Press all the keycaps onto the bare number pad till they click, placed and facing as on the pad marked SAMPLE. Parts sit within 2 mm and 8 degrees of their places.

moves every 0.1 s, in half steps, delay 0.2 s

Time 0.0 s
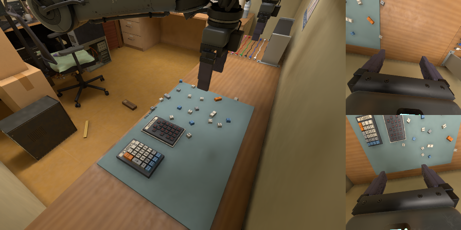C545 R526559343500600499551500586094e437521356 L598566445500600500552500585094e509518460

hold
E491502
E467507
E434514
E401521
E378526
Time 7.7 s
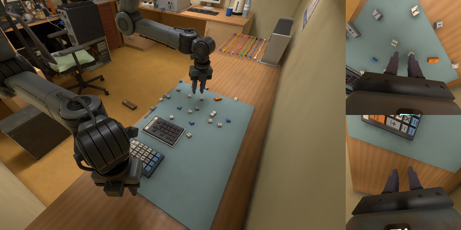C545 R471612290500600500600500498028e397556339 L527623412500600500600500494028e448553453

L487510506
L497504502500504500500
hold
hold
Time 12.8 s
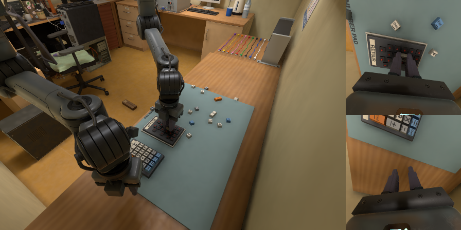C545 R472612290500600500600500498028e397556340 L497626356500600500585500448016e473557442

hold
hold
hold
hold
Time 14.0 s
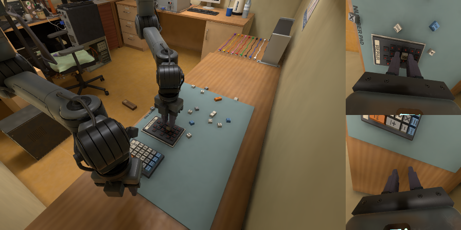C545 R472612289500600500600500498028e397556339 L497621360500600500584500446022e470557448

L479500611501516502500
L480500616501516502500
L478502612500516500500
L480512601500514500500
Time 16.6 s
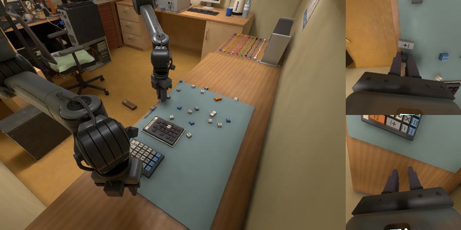C545 R472612290500600500600500498028e397556339 L487631407500600500569500428016e463542487

L503466486502496499500
L508456467500496500500
L518462435500490500500
L525474407500484500500
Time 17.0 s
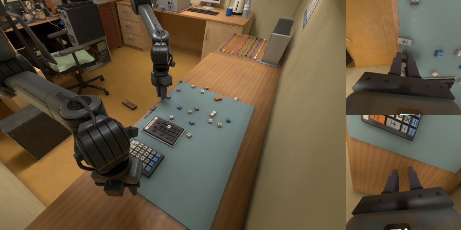C545 R472612290500600500600500498028e397556339 L489624404500600500571500430016e459543484

L534486380500482500500
L537496369500480500500
L534500376500480500500
L529502395500484500500
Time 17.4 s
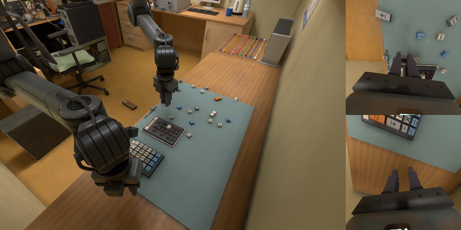C545 R472612289500600500600500498028e396556339 L496620376500600500581500442016e463554462

L520506426500488500500
L513510457499492498500
L506508482
hold
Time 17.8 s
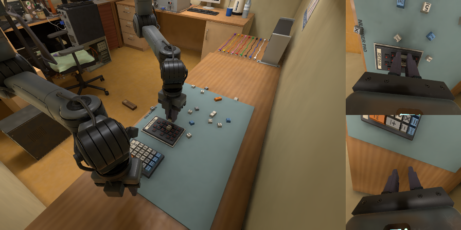C545 R472612289500600500600500498028e396556339 L500622362500600500585500448016e470557446

hold
hold
L500500500
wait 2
L500506500500500500490
L500514500
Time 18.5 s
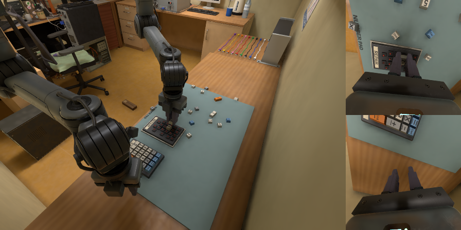C545 R472612290500600500600500498028e397556339 L500622362500600500585500448016e471557446

L500516500
L500516500
L500516500
L500518500
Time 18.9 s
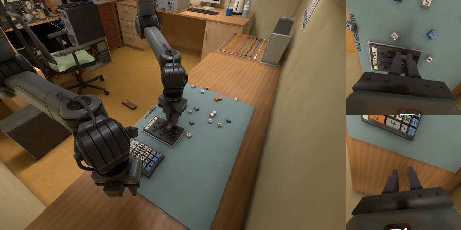C545 R472612290500600500600500498028e397556339 L501625362500600500586500448016e472557446

L500518500
L499522503
L501522502
hold
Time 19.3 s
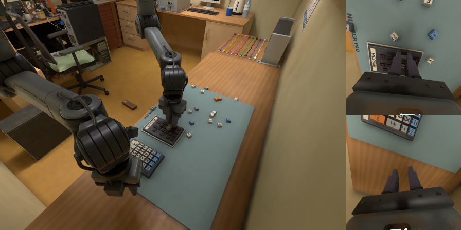C545 R472612290500600500600500498028e397556340 L500626361500600500585500448016e472557446

hold
L501510502
L501500502500498500510
L501498502500500500506
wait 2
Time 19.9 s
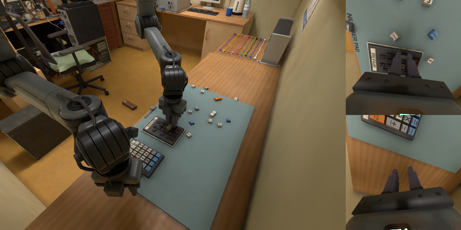C545 R471612289500600500600500498028e397556339 L500626361499600500586500448016e471557446

hold
hold
L500498500
L500488500
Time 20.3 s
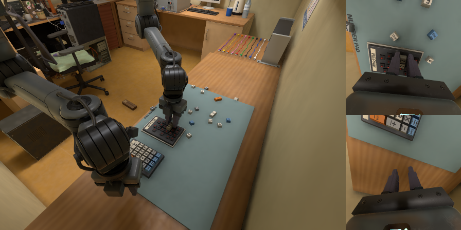C545 R472612290500600500600500498028e397556339 L501626361500600500585500448022e472557446

L501478502
L508478509500506500500
L520482521502516499506
L540486539500532500500
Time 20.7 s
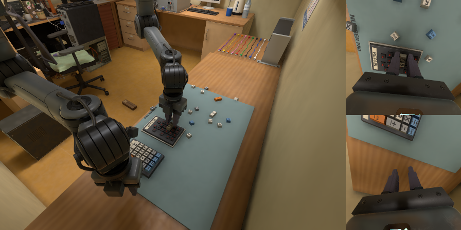C545 R472612289500600500600500498028e397556339 L501623362500600500585500447022e470557446

L559492558500546500500
L574498574500558500500
L581502582500564500500
L578510577500560500500
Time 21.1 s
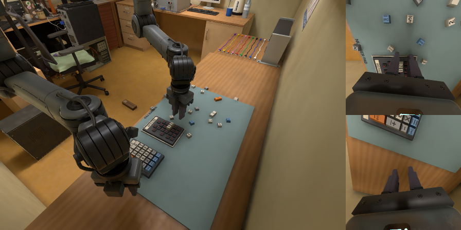C545 R472612290500600500600500498028e397556339 L511620372500600500567500426028e466556449

L566520565503552501500
L547522546502536499500
L529518529500522500500
L513510513500510500500
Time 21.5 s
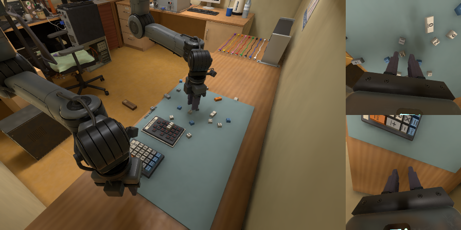C545 R472612290500600500600500498028e397556339 L527624389500600500529500404028e467557448

hold
hold
L500500500
hold
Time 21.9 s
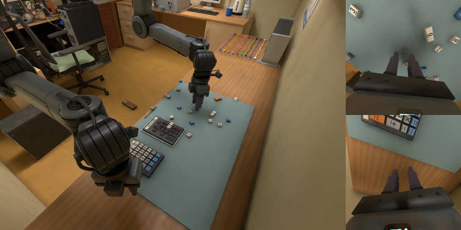C545 R472612290500600500600500498028e397556339 L529625390500600500524500403028e468557449

hold
L500510500
L499520498
L500524500
L498522501
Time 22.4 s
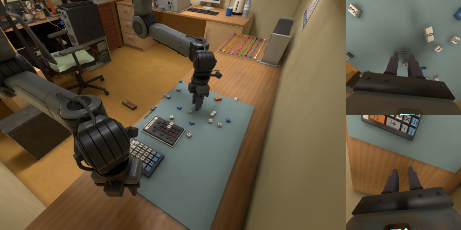C545 R472612290500600500600500498028e397556339 L529627390500600500524500403028e470556450

L498516501
L500508500500500500482
hold
hold
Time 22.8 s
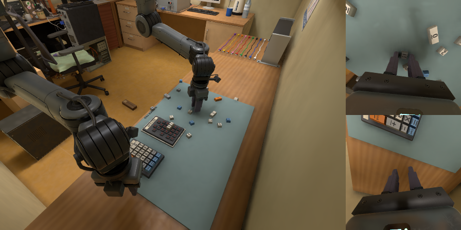C545 R472612290500600500600500498028e397556339 L529631390500600500524500403028e473556453

hold
L500502500
hold
L500500500
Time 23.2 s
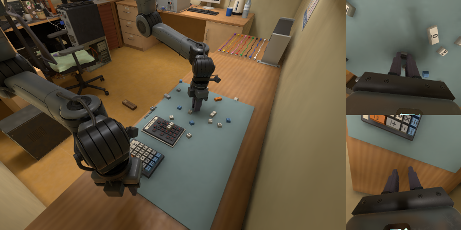C545 R472612290500600500600500498028e397556339 L529631390500600500524500403016e473556453

L500492500
L499480498
L496466493500490500500
L490456487500476500500
L482460478500454500500
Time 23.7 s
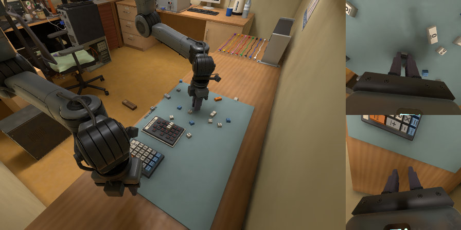C545 R472612290500600500600500498028e397556339 L529627390500600500527500404016e470557450

L475472466500432500500
L469488458500414500500
L466496453502402499500
L465500451500398500500
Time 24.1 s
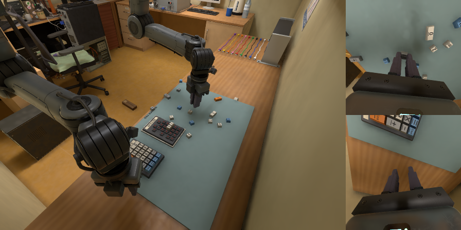C545 R472612290500600500600500498028e397556339 L523620383500600500569500428016e464556447

L464502449500398500500
L462502450500398500500
L464500449499398498500
L465500451499396498500
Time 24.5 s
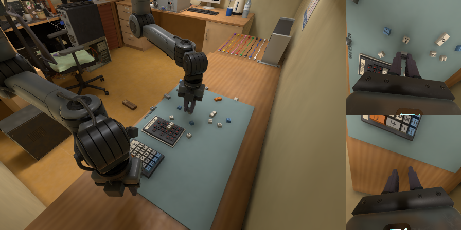C545 R472612290500600500600500498028e396556339 L516620373499600500599501488016e467557447

L465500451500398500500
L467500454500408500500
L471500461500422500500
L480506475500444500500
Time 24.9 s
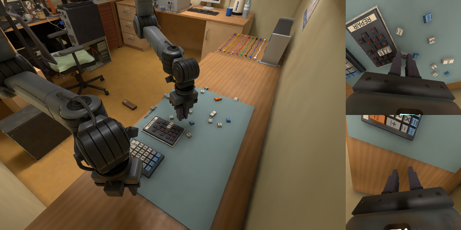C545 R472612290500600500600500498028e396556339 L509620362500600500580500560016e471557443

L489510486500466500500
L496508493500484500500
hold
hold
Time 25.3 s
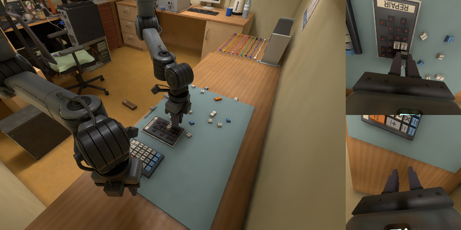C545 R472612290500600500600500498028e396556339 L505622357500600500552500585016e472557440

hold
hold
L500506500500500500490
L500514500
L500516500
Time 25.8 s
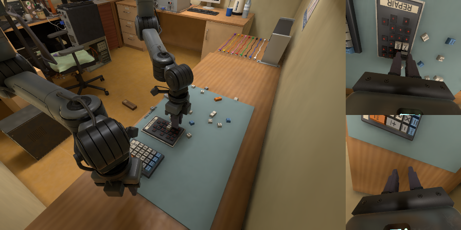C545 R472612290500600500600500498028e397556339 L505623357500600500552500586016e472557439

L500516500
L500516500
L500518500
L500518500
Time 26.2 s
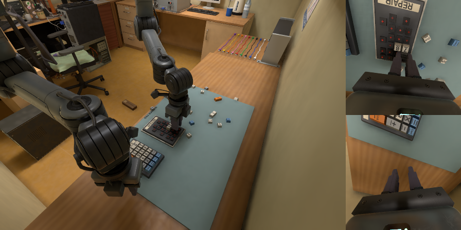C545 R472612290500600500600500498028e397556339 L505626357500600500552500586016e471557439

L500522500
L498522501
hold
hold
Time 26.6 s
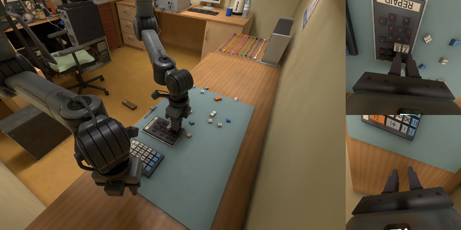C545 R472612290500600500600500498028e397556340 L505626357499600501552500586016e471557438

L498508501
L498500501499500498510
L498496501500500500506
hold
hold
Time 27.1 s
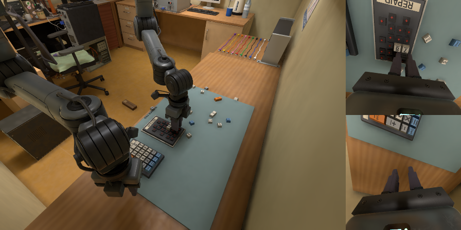C545 R472612289500600500600500498028e397556339 L505626357500600500551500586016e471557439

hold
L500490500
L502478499
L507476503500492500500
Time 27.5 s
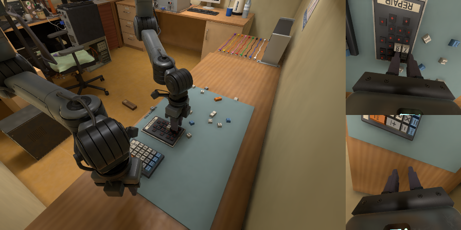C545 R472612290500600500600500498028e396556339 L505625357500600500552500586022e471557439

L514480508500478500506
L527488516500460500500
L540492523499442498500
L548498529500426500500
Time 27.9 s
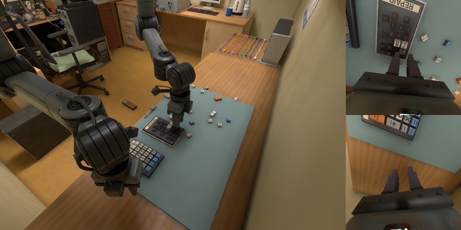C545 R471612290500600500600500498028e397556339 L508621359500600500537500593022e472557440

L552502531500418500500
L548512529500422500500
L544520525502434499500
L529522517502452499500e495498473
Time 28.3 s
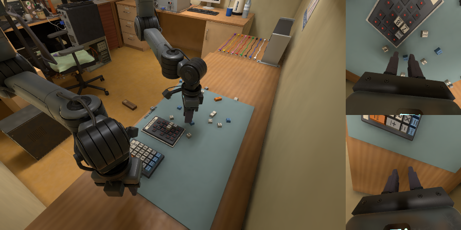C545 R472612290500600500600500498028e397556339 L519621366500600500479500598028e472557438

L518518510500470500500e493498476
L507512503500488500500
hold
hold
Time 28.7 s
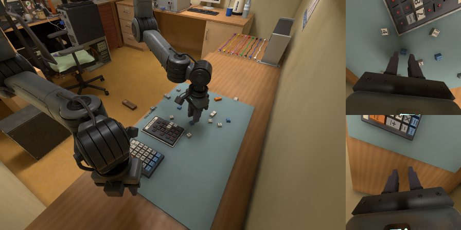C545 R471612289500600500600500498028e397556339 L523625368499600500455500589028e470557434

hold
L500508500500500500500
L500518500
L499522498
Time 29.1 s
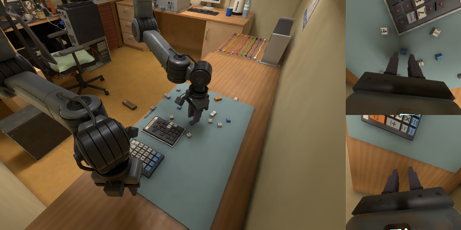C545 R472612290500600500600500498028e397556339 L524626368500600500455500589028e470557434

L500522500
L500516500
L498508501500500500482
hold
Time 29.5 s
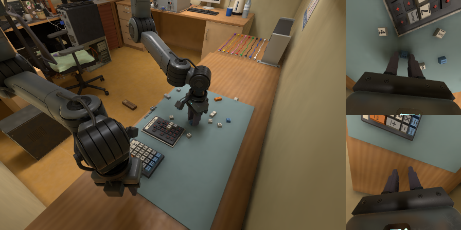C545 R472612290500600500600500498028e397556339 L524631368499600500455500589028e468557431

hold
hold
hold
hold
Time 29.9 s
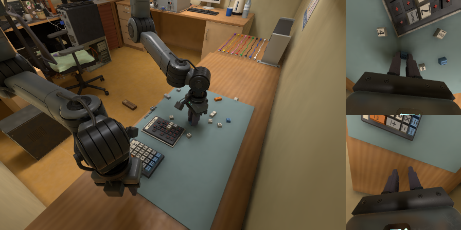C545 R472612290500600500600500498028e397556339 L523631368500600500455500589016e467556431

hold
L502492499
L500480500
L497464495500508500500
L489456490500522500500
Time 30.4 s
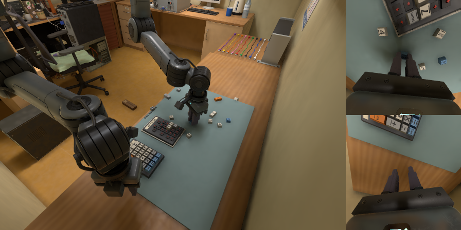C545 R472612289500600500600500498028e397556339 L523628368500600500456500590016e468557432

L480462482500540500500
L472474473500558500500
L462488465500574500500
L458496462500582500500
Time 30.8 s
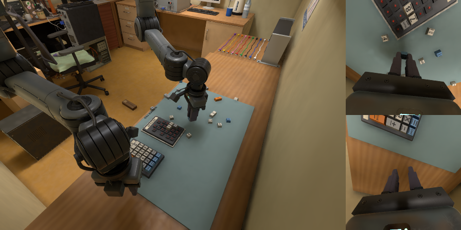C545 R472612290500600500600500498028e397556339 L519620364500600500483500599016e473557437

L461500463498578501500
L467502469499568503500
L476506477501548502500
L486510485500528500500
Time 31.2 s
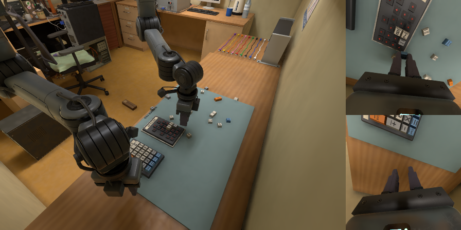C545 R472612290500600500600500498028e397556339 L510620356500600501544500590016e473557437

L494508494498512501500
L497504499500504500500
hold
hold
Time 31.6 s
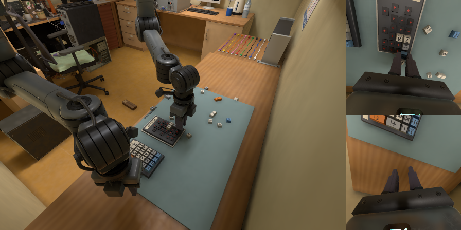C545 R471612290500600500600500498028e397556339 L509622355500600500552500585016e473557436

hold
hold
L501508502500500500490
L501514502
L499516503
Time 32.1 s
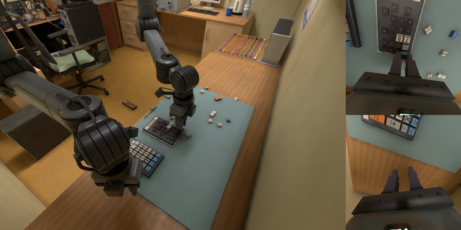C545 R472612290500600500600500498028e397556339 L509622355500600501552500585016e473557435

L500516500
L500516500
L500516500
L500520500
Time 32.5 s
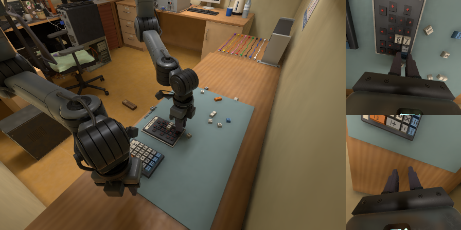C545 R472612290500600500600500498028e397556339 L509626355500600501552500585016e472557435

L500524500
hold
hold
L498508501
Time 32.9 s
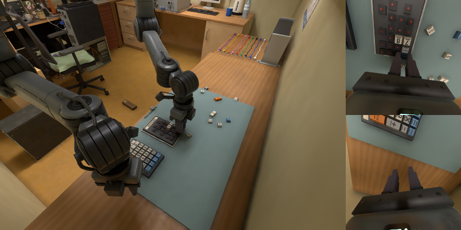C545 R472612290500600500600500498028e397556340 L509626355499600501552500585016e472557434

L498498501497500499510
L498496501498500501506
L498496501500500500500
hold
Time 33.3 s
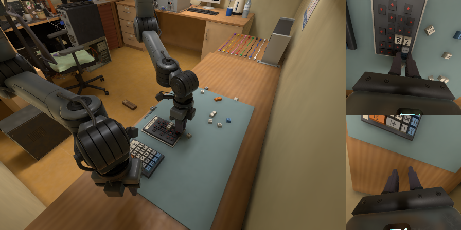C545 R472612289500600500600500498028e397556339 L509626355500600500552500585018e471557435

hold
hold
L502498499
L502488499
L502480499
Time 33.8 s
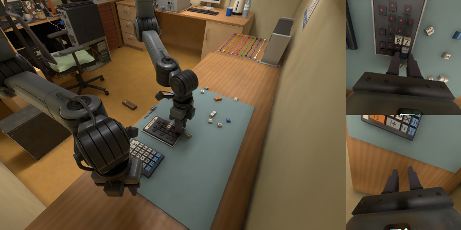C545 R472612290500600500600500498028e397556339 L509626355500600500552500585022e472557435

L509478495500508500500
L519482488500518500506
L534498479500530500500
L543514474500540500500
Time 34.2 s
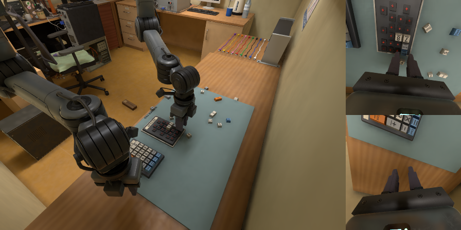C545 R471612290500600500600500498028e397556339 L511621354500600500558500582022e474557435

L536518475500536500500
L524516485500524500500
L510510494500512500500
hold
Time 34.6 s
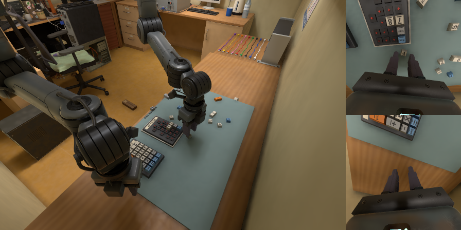C545 R472612289500600500600500498028e397556339 L519624349500600500576500565028e477556428

hold
hold
L500510500
L498520501
L498524501500502500500
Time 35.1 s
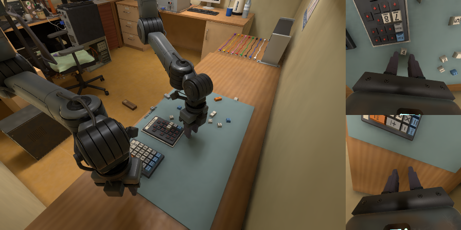C545 R472612290500600500600500498028e397556339 L519626349500600500577500564028e477556427

L497522499
L499516498
L502508499500500500482
hold
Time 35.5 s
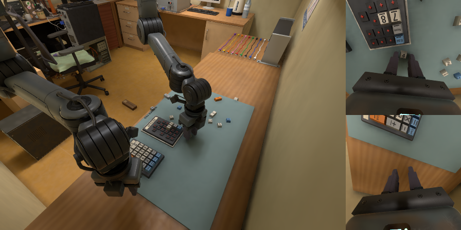C545 R472612290500600500600500498028e397556339 L519630349500600500578500563028e477556426

L500500500
hold
hold
hold
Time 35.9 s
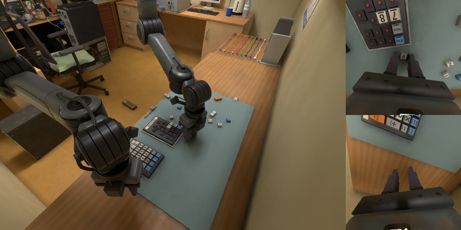C545 R472612290500600500600500498028e397556339 L519631349500600500578500563018e477556426

hold
L500492500
L500480500
L497464502500510500500
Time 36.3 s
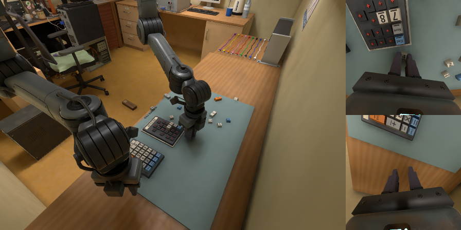C545 R472612290500600500600500498028e397556339 L519631349500600500578500563016e477556426

L491456505500526500500
L486462511500548500500
L481474514500570500500
L474488516501588502500
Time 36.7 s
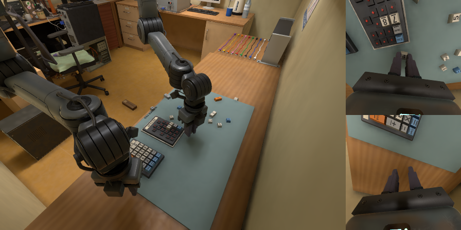C545 R472612290500600500600500498028e397556339 L518623349500600500586500552016e477556430

L471496518501598502500
L469500519500602500500
L469500519500604500500
L468502520501604502500
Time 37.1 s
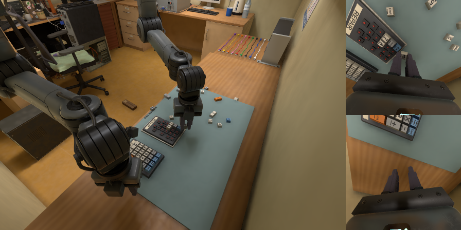C545 R472612289500600500600500498028e397556339 L512620353500600500599500486016e475557436

L469500519499604503500
L469500519499604503500
L469500519500604500500
L469502519500604500500
